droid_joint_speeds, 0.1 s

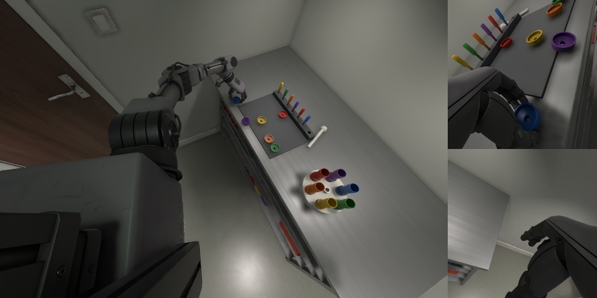R joints -9 120 130 72 -39 61, 486 -386 1226, 0 0 -100, 100 0 0, 96, tips 15 -12 123, 26 105 124, 5 106 125, -16 106 122, -40 102 103. L joints -1 65 53 107 -60 -76, 345 701 878, 0 0 -100, -90 44 0, 43, tips 15 -16 125, 23 -74 126, 5 -74 126, -11 -40 66, -27 -38 59. Torso joints 767. Base. Head 81 66. Camera 169 59 1617, 6 40 -91, 99 -15 0

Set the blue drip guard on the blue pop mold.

[0.00, 0.00, 0.00, 0.00, 0.00, 0.01, 0.00, 0.000, 0.000, 0.000, 0.000, 0.000, 0.000, 0.000, 0.000, 0.000, 0.000, 0.000, 0.000, 0.000, 0.000, 0.000, -0.04, 0.03, 0.04, 0.03, 0.02, 0.02, 0.72, 0.000, 0.000, 0.000, 0.000, 0.000, 0.000, 0.000, 0.000, 0.000, 0.000, 0.000, 0.000, 0.000, 0.000, 0.000, 0.000, 0.000, 0.000, 0.00, 0.00, 0.00]
